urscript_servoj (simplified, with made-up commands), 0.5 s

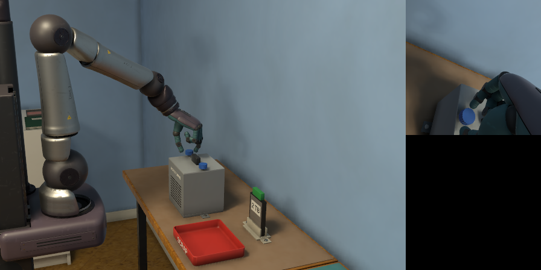R joints -4 -2 21 119 -37 41 67, 444 116 1009, -1 1 -100, 96 -29 -1, 17, tips 15 24 124, 15 69 125, 6 43 74, -10 40 66, -21 39 59. Torso joints 611. Camera -39 -1246 1493, 35 89 -29, 93 -36 1
servoj([-0.0734, -0.0289, 0.3735, 2.0689, -0.6459, 0.7077, 1.1616])
rq_move(210)
set_thumb([0.015, 0.024, 0.124])
set_index([0.015, 0.069, 0.125])
set_middle([0.006, 0.043, 0.074])
set_ring([-0.010, 0.040, 0.066])
set_little([-0.021, 0.039, 0.059])
set_torso([0.611])

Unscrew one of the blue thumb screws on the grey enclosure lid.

servoj([-0.2400, 0.3259, 0.3923, 1.6888, -0.6578, 1.5447, 2.2758])
rq_move(209)
set_ring([-0.010, 0.040, 0.065])
set_little([-0.022, 0.040, 0.059])
